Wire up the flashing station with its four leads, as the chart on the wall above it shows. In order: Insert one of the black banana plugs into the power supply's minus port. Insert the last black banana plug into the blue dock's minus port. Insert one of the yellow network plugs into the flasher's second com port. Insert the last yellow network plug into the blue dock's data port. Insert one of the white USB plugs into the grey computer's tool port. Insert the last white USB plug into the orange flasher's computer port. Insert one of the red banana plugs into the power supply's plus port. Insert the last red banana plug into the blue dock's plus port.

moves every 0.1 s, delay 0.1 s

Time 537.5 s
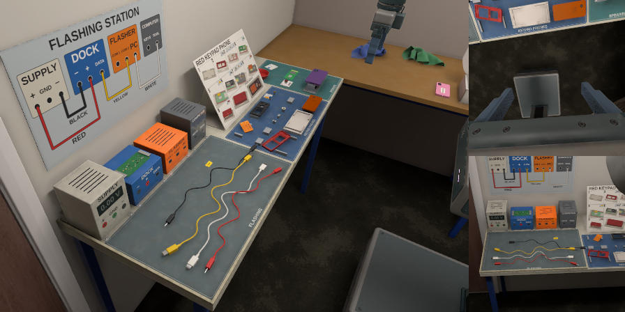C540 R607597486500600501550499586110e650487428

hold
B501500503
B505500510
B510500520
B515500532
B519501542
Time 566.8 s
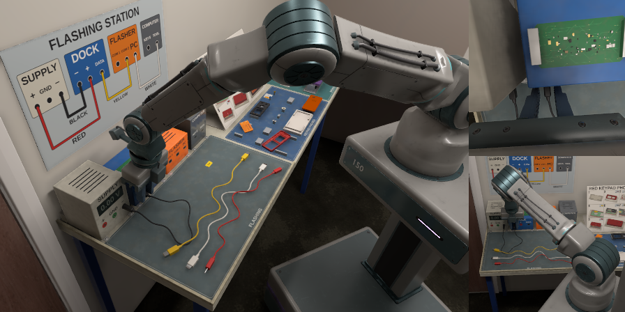C540 R453657397486599508545499589022e526545367

R507481499500502500500
R517475499500507500500
R528475501500512500500
R537479504500516500500
R540486507500518500506
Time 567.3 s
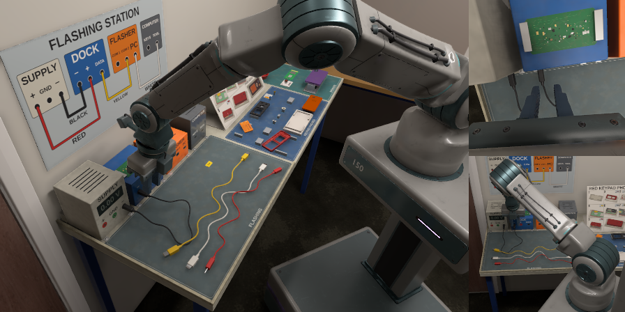C540 R462647397486599510555500583022e534533363

R539492510500520500500
R535495512500520500500e512487491
R530498517500520500500e507493494
R526501520500520499500
R523503522499520499500
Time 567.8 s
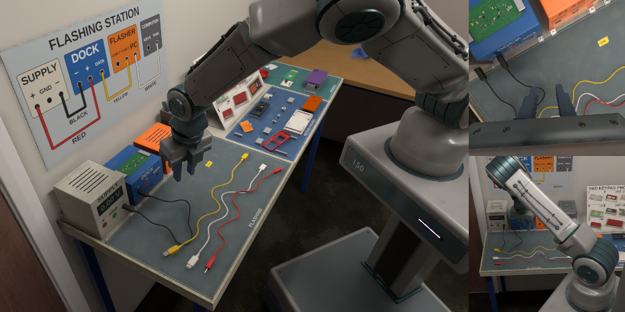C540 R480644404490599513581501559028e539526360

R522504524500519500500
R522505524500519500500
R522505524500520500500
R522505524500520500500
R522505524500520499500
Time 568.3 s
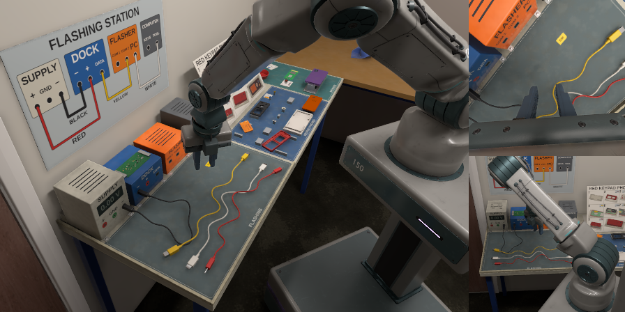C540 R491646416495599515596501527028e537526363

R521504523500519499500
R522504524500519500500e494505508
R522505524499520500500e494505509
R522505523499520500500
R521504524500520500500
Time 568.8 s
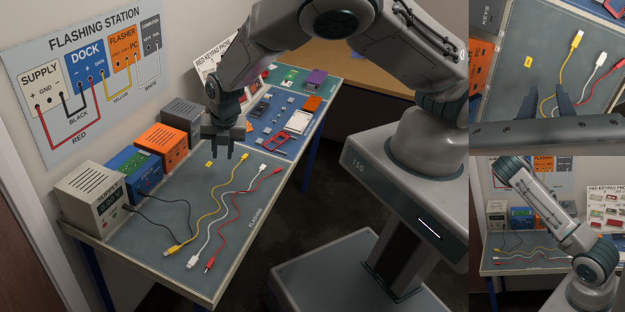C540 R503649430501599515599500488028e534528368

R522504523500519500500
R522505523500519500500
R521506523500519500500
R519513521500518499500
R516520517500514499500
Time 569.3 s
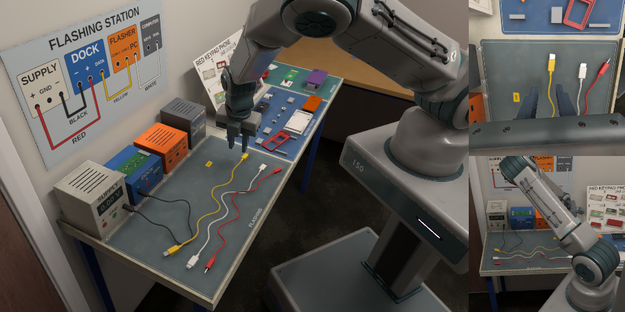C540 R514652442506599513589500455028e530532375

R509523510500508500500
R504520504
R501512500500501500500e495510502
Re498505498
hold
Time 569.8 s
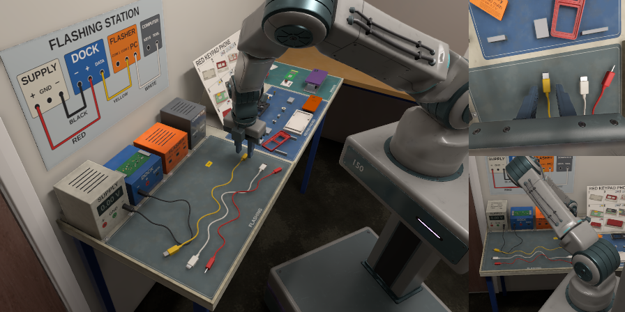C540 R516660445508599513585500448028e526538379

hold
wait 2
R499501500
R499503500500501500500
R500505499
R500506500
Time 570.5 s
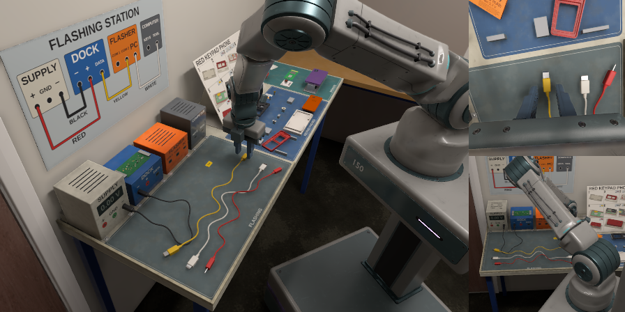C540 R516661445508599513585500447028e526539379

R500506500
R500506500
R500506500
R500506500
R500506500
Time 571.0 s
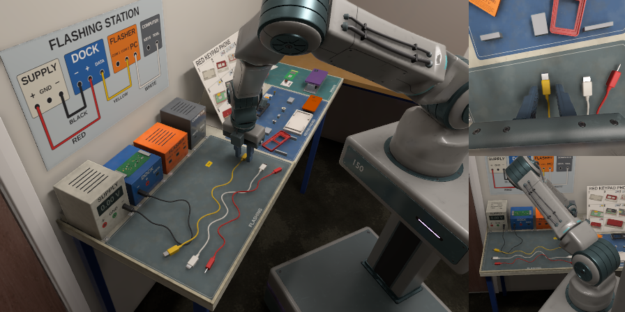C540 R516664445508599513585500447028e525541381

R500506500
R500500500
hold
hold
hold
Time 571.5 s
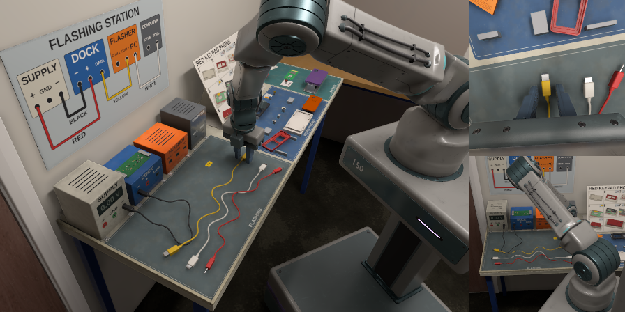C540 R516665445508599513585500447028e525541381

hold
hold
R500500500500500500472
hold
hold
hold
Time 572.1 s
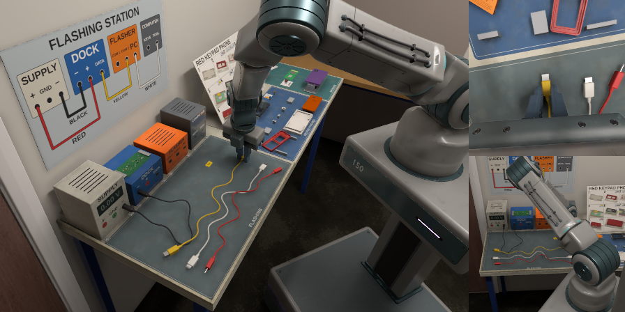C540 R516665445508599513585500447012e525541381

hold
R500494500
R499484500500499500500
R496478500500494500500
R492479499500489500500
R489484499500484500500
R486489498500481500500
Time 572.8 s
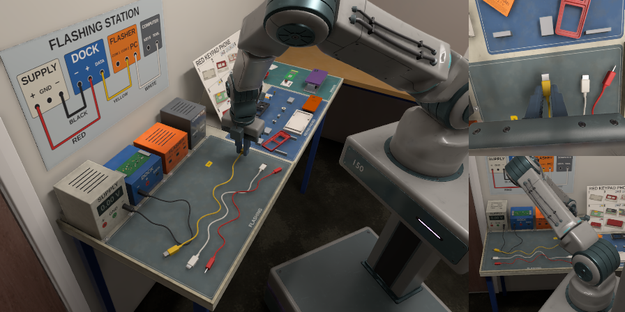C540 R513656444506599514592500460012e528534379

R485492498500481500500
R485493498500481500500
R486493499500480500500
R486493499500480500500
R486493498500481500500
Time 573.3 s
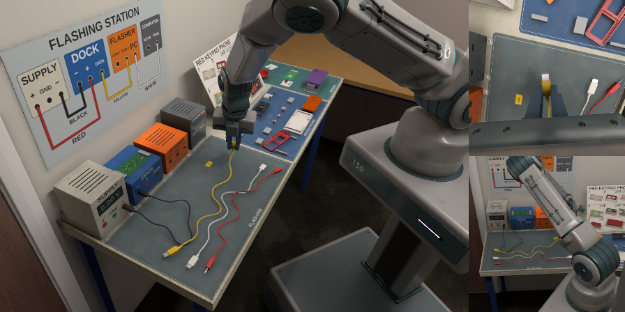C540 R507653443501599515600500491012e530530381

R485493498500481500500e503494503
R485493498500480501500e503494504
R485494497499480501500e503493505
R485496495500481500500e503494506
R485497494500481500500e502496506
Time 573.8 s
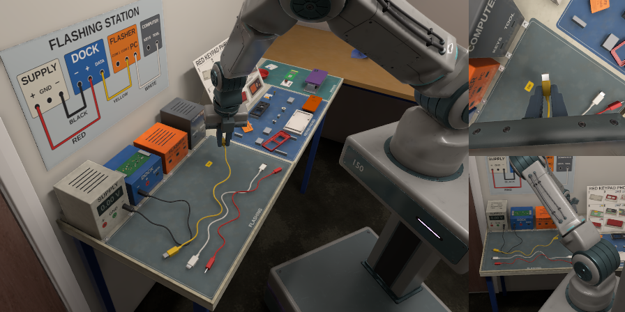C540 R498649442496599514596500529012e532526383

R485498494500481500500e502496506
R484498494500480500500e501497506
R483500493500480500500
R483501491500480500500
R484501491500481501500
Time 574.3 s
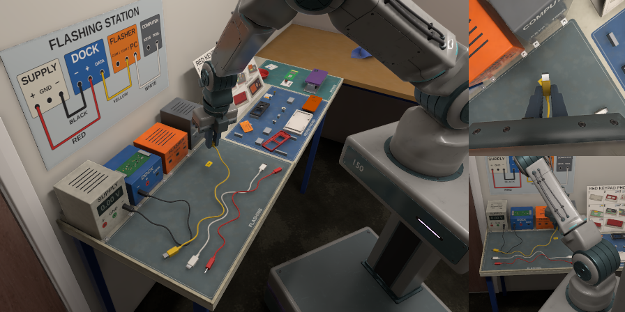C540 R491649438492599512581500558012e532525386

R484501491500481501500
R483501491499481500500
R483501491500480500500
R484505493500482500500
R485511494500484500500
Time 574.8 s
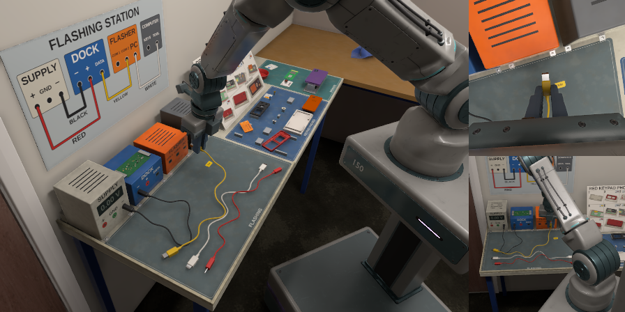C540 R481650433488599508554500584012e531526389

R487517497499489500500
R491519500500494501500
R495514501
R498506500
hold
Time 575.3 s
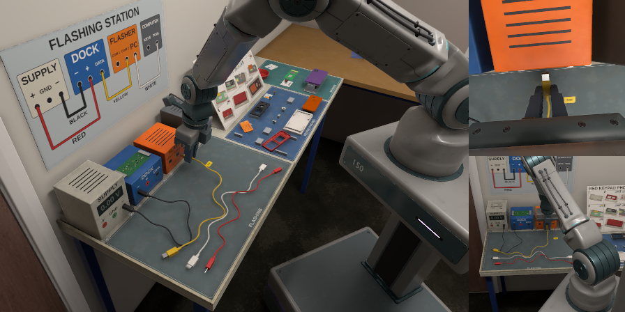C540 R477657433486599507544500590012e528531393

hold
hold
R499500501
R497500502
R496500503
R495500503
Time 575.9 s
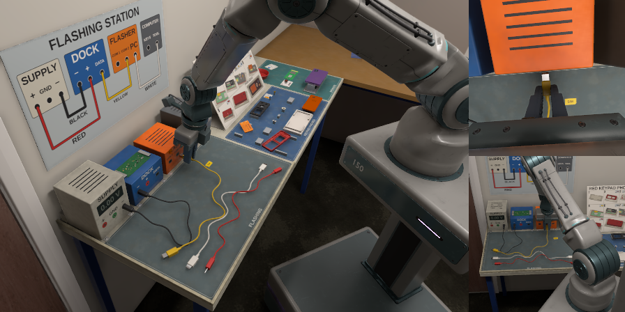C540 R476657433486599507544500590012e528532393

R494499503
R494500503
R495500503
R494499504500500500500
R493499504
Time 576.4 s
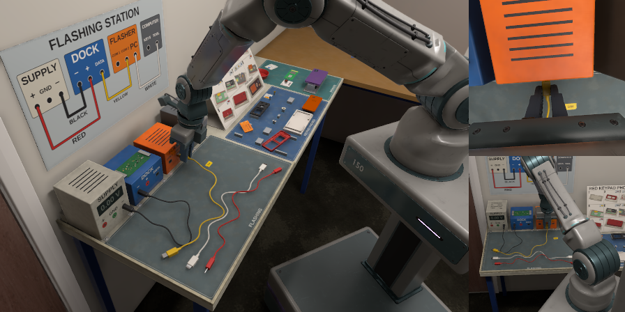C540 R474657434487599506544500590012e527534393

R492500504
R491500505
R490500506
R490500506
R489500506
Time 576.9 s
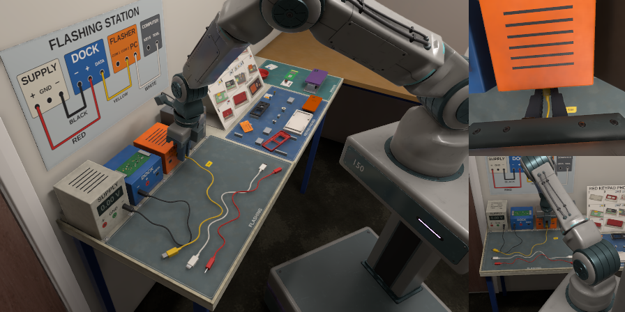C540 R472657435489599506544500590012e526536393

R487500507
R485500508
R483501509
R481501511
R498502501500500500500 B500500500
